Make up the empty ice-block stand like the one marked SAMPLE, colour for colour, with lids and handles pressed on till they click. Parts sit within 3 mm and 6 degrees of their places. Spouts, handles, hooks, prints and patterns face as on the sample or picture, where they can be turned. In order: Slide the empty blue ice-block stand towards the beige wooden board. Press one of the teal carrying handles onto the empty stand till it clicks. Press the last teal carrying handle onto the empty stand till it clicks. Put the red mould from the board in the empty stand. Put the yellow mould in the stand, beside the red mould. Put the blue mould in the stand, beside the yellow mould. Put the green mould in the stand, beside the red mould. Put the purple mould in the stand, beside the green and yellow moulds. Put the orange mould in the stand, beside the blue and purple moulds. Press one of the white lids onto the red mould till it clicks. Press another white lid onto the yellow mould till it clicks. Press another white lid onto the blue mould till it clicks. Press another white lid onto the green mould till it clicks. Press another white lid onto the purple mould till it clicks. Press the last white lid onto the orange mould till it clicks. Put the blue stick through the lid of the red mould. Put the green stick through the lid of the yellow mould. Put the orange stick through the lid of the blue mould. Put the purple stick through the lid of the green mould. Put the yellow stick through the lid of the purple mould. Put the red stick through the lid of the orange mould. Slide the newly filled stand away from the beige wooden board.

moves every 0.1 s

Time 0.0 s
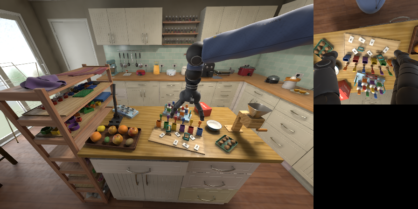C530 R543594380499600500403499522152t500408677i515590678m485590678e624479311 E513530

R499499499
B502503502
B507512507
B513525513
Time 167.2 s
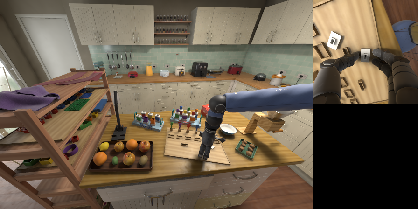C530 R574652361500600499451499413035t500471676i515527678m485528678e664527318 E495530

Rt500504500i500495500m500496500
Rt500504500i500495500m500496500
Rt500504500i500495500m500496500
Rt500504500i500495500m500496500
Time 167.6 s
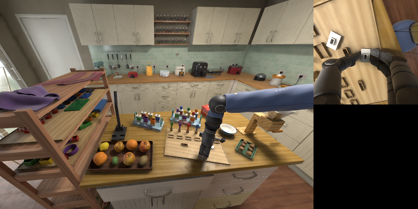C530 R574653361500600499451499413027t500474676i515522678m485524678e664527319 E495530

Rt500504500i500495500m500496500
Rt500504500i500495500m500496500
R499500499t500499500i500499500m500496500
Rt500501500i500499500m500499500
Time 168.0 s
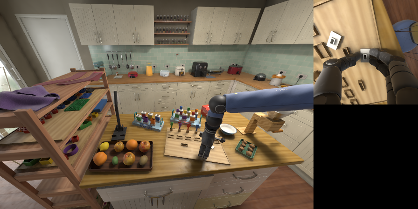C530 R574653361500600499451499413023t500475677i515519679m485521678e664527319 E495530

Rt500504499i500497499m500498500
Rt500506498i500495498m500498499
Rm500497499
hold
Rt500505499
R499498499
R499493499
R498485500e502493495
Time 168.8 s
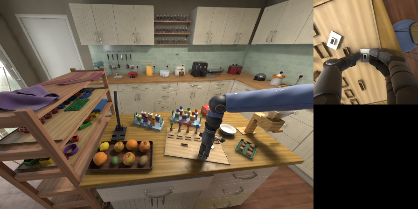C530 R574652361500600499451499413022t500476676i515519678m485521678e664527318 E495530

R492472504e497485498
R484462509e490480504
R471460519500499500500e480476515
R459465527e467474527
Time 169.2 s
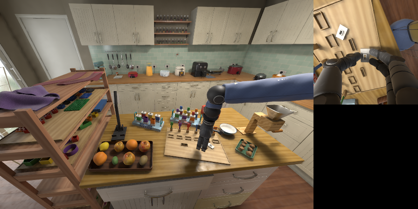C530 R567638366499600499451499413022t500476676i515519678m485521678e658518321 E495530

R452473533e458477535
R449480535500499500500e455482537
R448486535500498500500e453487537
R448489535e452490535
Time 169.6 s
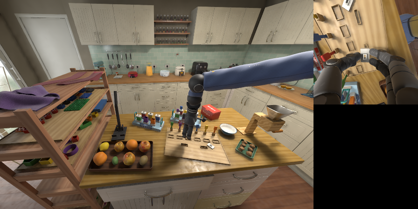C530 R547629380500600499453499412022t500476676i515519678m485521678e639509337 E495530

R448493535501498500500e450494534
R447494536e451497532
R447497536501498501500e450498529
R447498536
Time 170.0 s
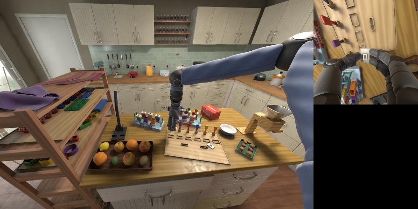C530 R525627396500600498455499411022t500476676i515519678m485521678e616506350 E495530

R447499536501498500500
R447498536501498500500
R447499536
R448499536502499501500e444506519
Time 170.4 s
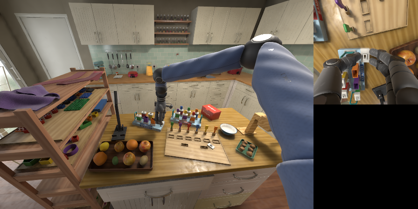C530 R503627411500600498457498410022t500476676i515519678m485521678e592507361 E495530

R448499536502498501500e441505516
R448498536
R453499532501499500500
R461500527
